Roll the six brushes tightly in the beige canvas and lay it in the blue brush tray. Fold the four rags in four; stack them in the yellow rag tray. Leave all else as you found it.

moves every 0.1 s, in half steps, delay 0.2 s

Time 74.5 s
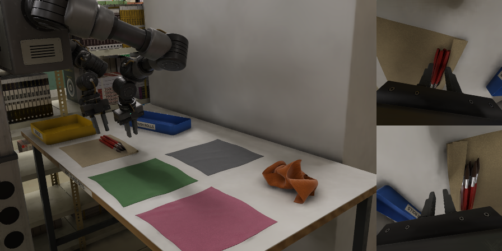C517 R440617610497596527421514440019e487529554 L408616621519597484580494560030e371542688

R495506496476500524500 L516508521486502528500e526470505
R496506498474500525500 L517508525486502528500e526474500
R498506497474500525500 L518508524486500528496e526482495
R496506495474498525500 L517508522486500528500e531482491
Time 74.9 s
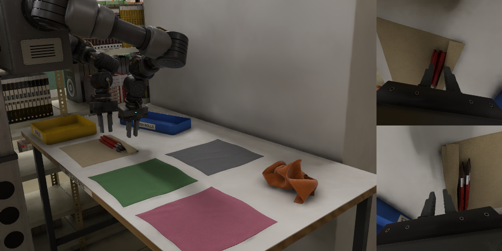C517 R439618609483598513420494440019e487528556 L410618624502597476580513558027e374538689

R494508495476498524500 L517510522486502528500e539478488
R494508495476498524500 L517510522485502527500e548472483
R492508496476498524500 L517508522485502527497e556468477
R494508495474498522500 L516510523488502527500e560472469
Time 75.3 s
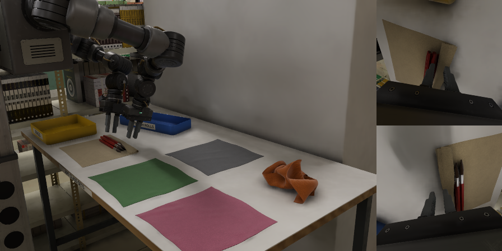C517 R438620608466594496424470442019e484528560 L414619629483593467576533555023e380534687

R494506495476498521500 L516508521488502524500e556478464
R495504496481500518500 L512506516492500519500e545486467
R496502498489500511500 L509502511494500512500e532490475
hold
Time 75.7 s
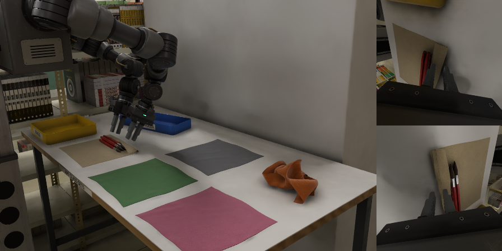C517 R437621607452586480431450448019e478529568 L417621633467585459570551551020e391529681

R499500498
hold
hold
L500504500
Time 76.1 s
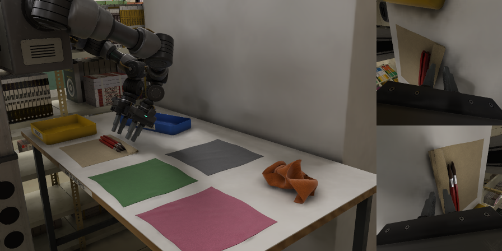C517 R436621607449583477433446450019e475530572 L418621634464583458568554550020e395528678

L499508498501500502497
L498512497
R500500500 L496514495501502502500
L494514495
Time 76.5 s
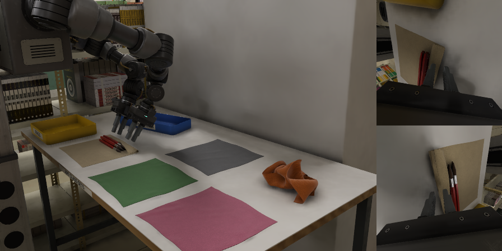C517 R436621607450583478433446450019e475529571 L418622634464583458567554550017e395528678

L489512493
L488506491
L487502490
L486500488
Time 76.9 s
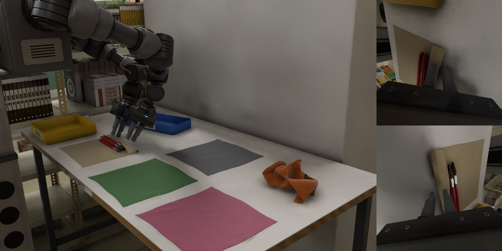C517 R437622607450583478433446450019e475529572 L416625633463583459567555550017e396530676

L487500490
L488500491
L491500495
L495500496
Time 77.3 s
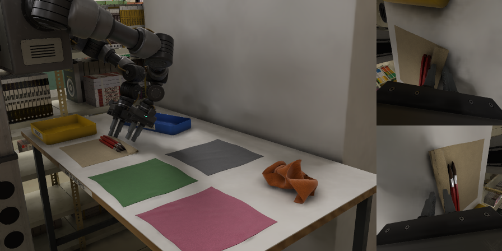C517 R436622607450583478433446450019e475530572 L414625631463583459567554550017e394531678

hold
hold
L501502502500500500495
L502502503
L505504504500500500496
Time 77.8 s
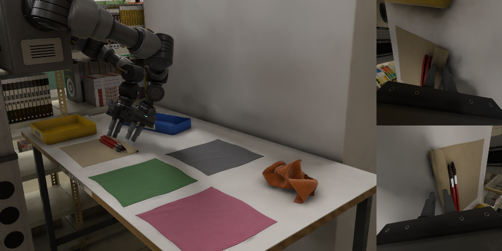C517 R436622607450583478433446450019e475530572 L413625630463583459567555550017e393531678

L506506505
L505506504500500500497
hold
L502500499500500500497
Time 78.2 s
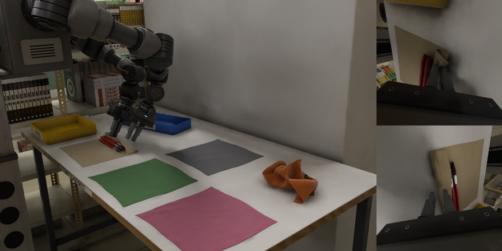C517 R436621607450583478433446450019e475529572 L414626631463583459567555550008e394531677

hold
hold
L500500500502500499504
hold
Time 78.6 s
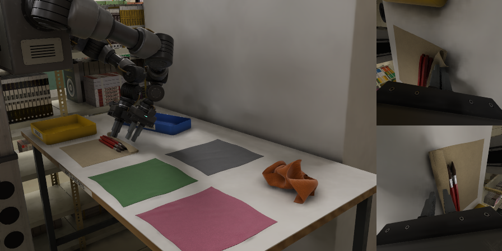C517 R436621607450583478433446450019e475530572 L414626631463583459567555550002e394531677

hold
hold
hold
hold
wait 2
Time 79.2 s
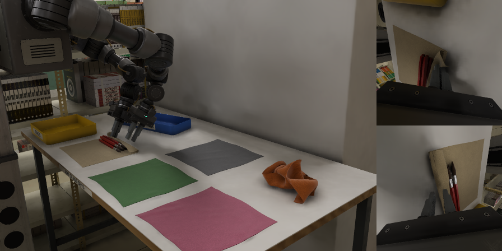C517 R437622607450583478433446450019e475529572 L414626631463584459568554550002e394531677

hold
L500496500
L501492502
L505486504
L506482505
L506480505
L505482504
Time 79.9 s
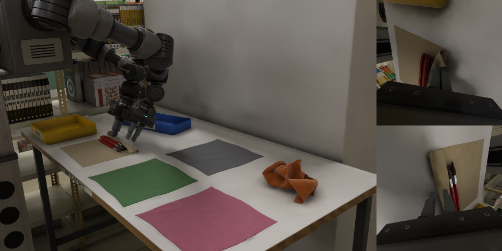C517 R437622607450583478433446450019e475530572 L415624631463584459568554550002e394530678

L504486502
L502490503
hold
hold
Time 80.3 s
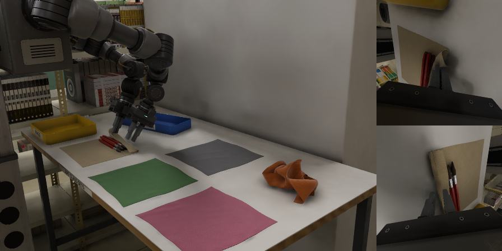C517 R437622607450583478433446450019e475529572 L416621632463584459568554550002e394528679

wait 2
L500494500
L503488500
L504482502e506482505
L505480504e509474505
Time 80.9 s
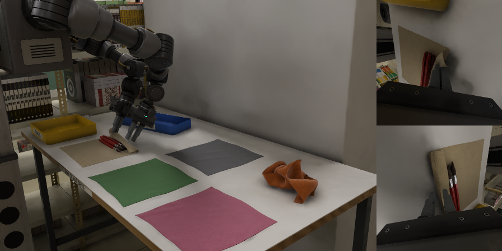C517 R437622607450583478433446450019e475530572 L416620632463584459568554550002e394528679

L505478504e509472505
L502478503e508476507
L502482503
L501486502
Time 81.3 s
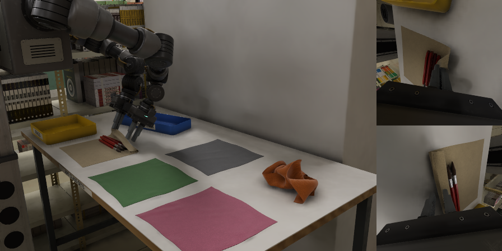C517 R437621607450583478433446450019e475529572 L417617633463584459568554550002e395523680

L501492502498500501500
hold
L500500500
hold
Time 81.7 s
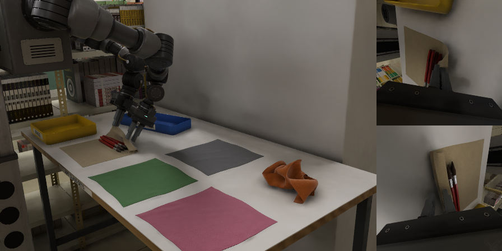C517 R436621607450583478433446450019e475529572 L417614633463584459568554550002e396521681

hold
R499500498497500502507
R499500498495500506514
R499500498493500508500
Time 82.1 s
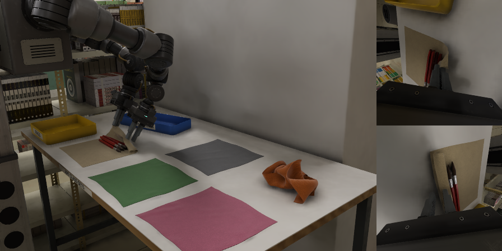C517 R437622607450583478433446450019e475529572 L417614633463583459567555550002e396521681

R499500498493500508500e485496517
R493500498496500505500
R491500495
R487502490e508498491
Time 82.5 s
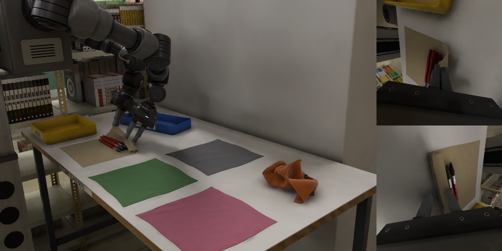C517 R436622607446580474435441452033e472530574 L417614633463583459567555550002e396521681

R486502488
R485502487
R482502486
R486502488
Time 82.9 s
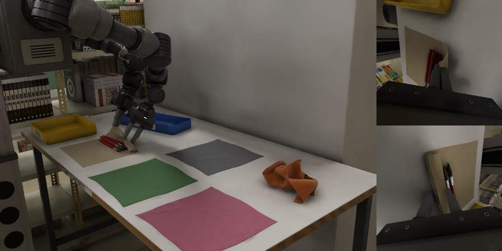C517 R434622606445579474436440452033e473529574 L418614633463583459567555550002e396521681

R489502493
hold
hold
hold
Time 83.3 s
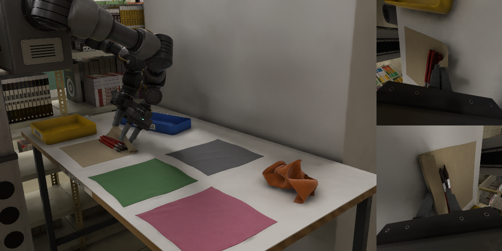C517 R431622603445579474436440452033e474530571 L417614633463583459567555550002e396521681

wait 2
R499502498
R499506498500500500495
R500508500
R502506503500500500495
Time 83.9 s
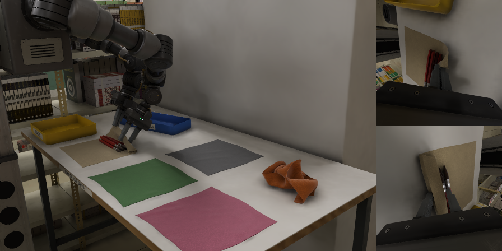C517 R431622603445579474436440452033e474531571 L417614633463583459567555550002e396521681

R505504504500500500495
R505504504500500500495
R505504504500500500495
R505506504500500500495
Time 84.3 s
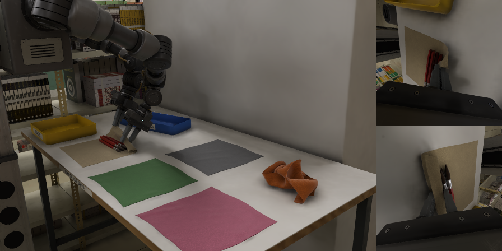C517 R431624604445579474436440452023e473531572 L417614633463583459567555550002e396521681

R505506504500500500495
R506508505500500500495
R506506505500500500496
R502502503500500500497
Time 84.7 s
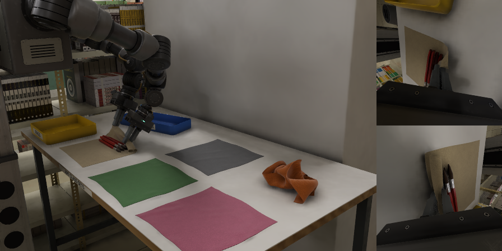C517 R433625604445579474436440453013e472531573 L417614633463583459567555550002e396521681

R500500500502500499497
hold
hold
hold
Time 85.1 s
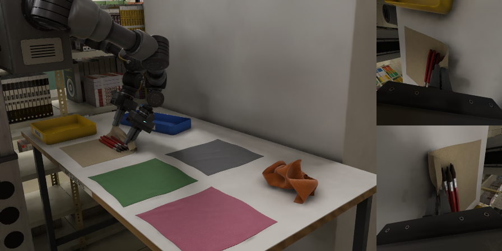C517 R433625605445579474436440452007e471532574 L417614634463583459567555550002e396521681

R500500500500500500497
R501498502500500500504
R503494500500500500504
R504486502502500499500
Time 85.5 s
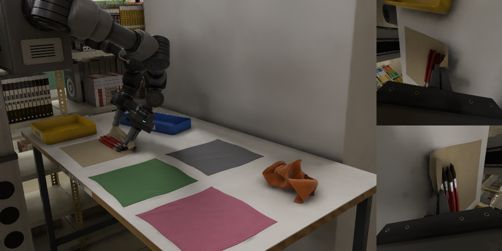C517 R433625605445580474436440452003e471532573 L417614633463583459567555550002e396521681

R506480505502500496500
R508474507502500496500
R508472507502500496500
R506470505503500498500
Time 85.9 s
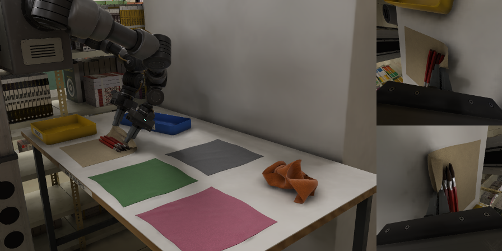C517 R434623605446580475435441452003e473530573 L417614633463583459567555550002e396521681

R509472505503500498500
R509472505502500496500
R506478505502500496500
R504484502
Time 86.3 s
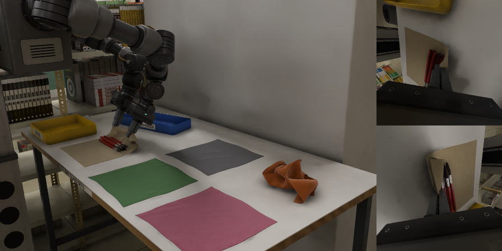C517 R436618607448582477434444451003e476526571 L417614634463583459567555550002e396521681

R503492500
hold
R500498500
hold
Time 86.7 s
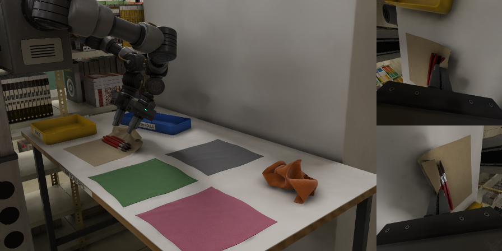C517 R437614607449583477433445450003e478524571 L417614633463583459567555550002e396521681

hold
hold
hold
hold
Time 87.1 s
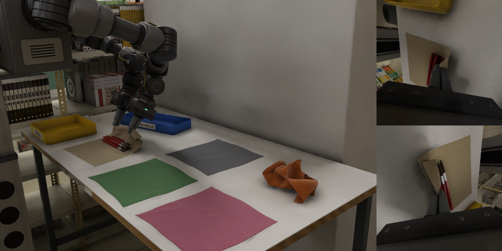C517 R437614607449583477433445450003e478524571 L418614633463583459567555550002e396521681

R500500500500500500510
R500500500500500500506
hold
hold
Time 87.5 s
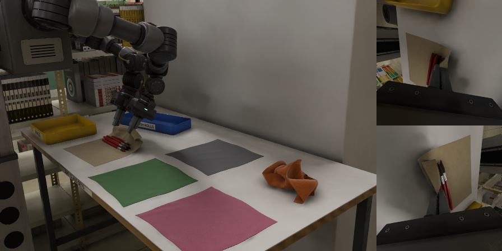C517 R437614607449583477433445450010e478524571 L418614633463583459567555550002e396521681

R500500500502500499497
hold
R500500500500500500507
hold
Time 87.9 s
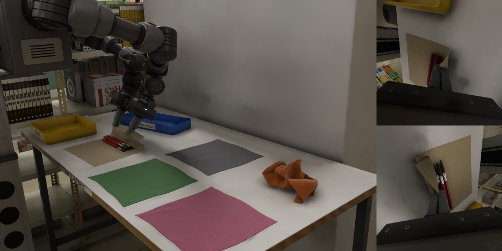C517 R437614607450583478432446450002e478524571 L417614634463583459567555550002e396521681

hold
hold
hold
hold
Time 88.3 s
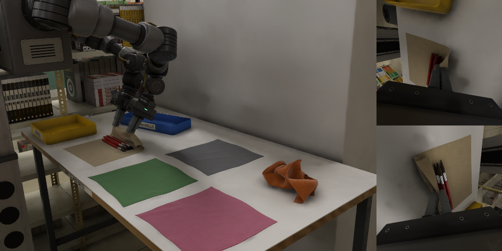C517 R437614607449583477433446450008e478524571 L417614634463583459567555550002e396521681

hold
hold
hold
hold
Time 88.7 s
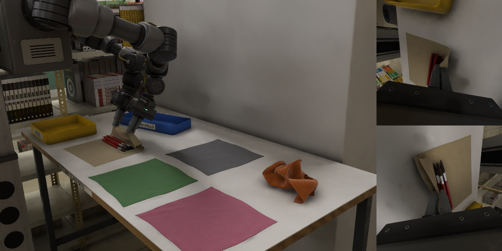C517 R437614607449583477433446450008e478524571 L417614633463583459567555550002e396521681

hold
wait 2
R496506498
R495512496500500500507
R494516495
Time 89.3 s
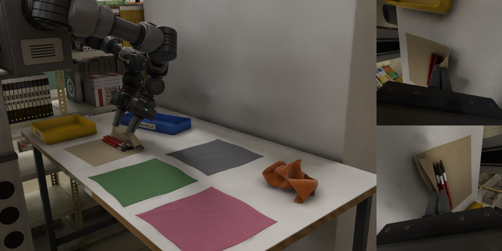C517 R437614607449583477433446450008e478524571 L417614633463583459567555550002e396521681

R496514495
R498510497
hold
hold
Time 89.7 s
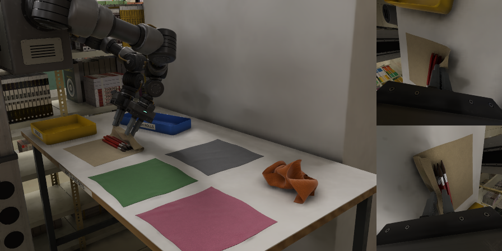C517 R436617607449583477433445450015e477526571 L417614633463583459567555550002e396521681

R499500498500500500495
hold
hold
R500500500500500500497
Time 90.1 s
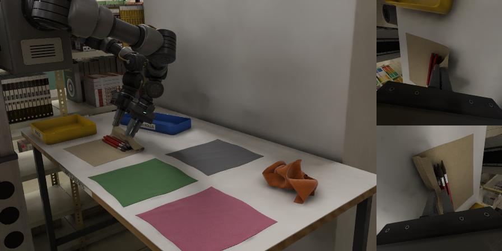C517 R436617606449583477433446450011e477526571 L417614634463583459567555550002e396521681

hold
R500500500500500500497
hold
hold
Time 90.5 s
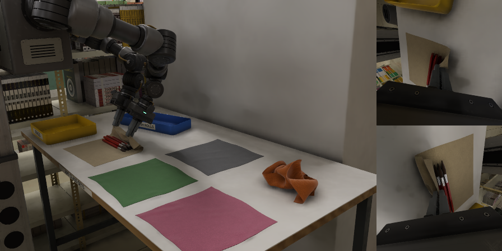C517 R436618606449583477433445450002e477526571 L417614633463583459567555550002e396521681

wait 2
R500500500500500500504
hold
R501494502503498498500 L497498500503498498500
R502486503505496494500 L497492500505496494500
R505476504510494490500 L496486498507492487500
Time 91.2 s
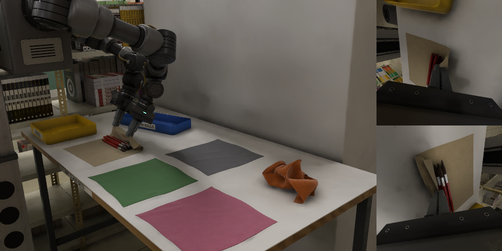C517 R436618606449583477433446450002e477526570 L417614633463583459567555550002e396521681

R505470506513492487500 L493480498511490481500
R504468502515492483500 L489480493513488477500
R499472498518492481500 L487484490514490476500
R491480492520494480500 L482494486516492478500
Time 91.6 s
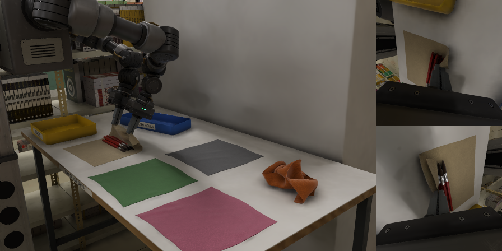C517 R437614607455587481432453445002e480523569 L417612633471588462569547555002e391520686

R486492485520496480500e518488481 L479500483517496479500
R481502482518498478500 L477504480517498479500
R478506479517500479500 L477508477517500479500
R476510478518500481500 L477510480517500482500
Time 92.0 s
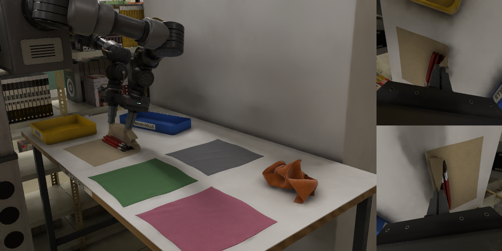C517 R435610606468594490429470437002e485520565 L413610631487595470571529563002e384519692

R476512478517500482500 L477512480517500482500
R477516480517500482500 L477516480517500482500
R478518482515500483500 L478518479515502483500
R478520482513500485500 L478520482512502486500
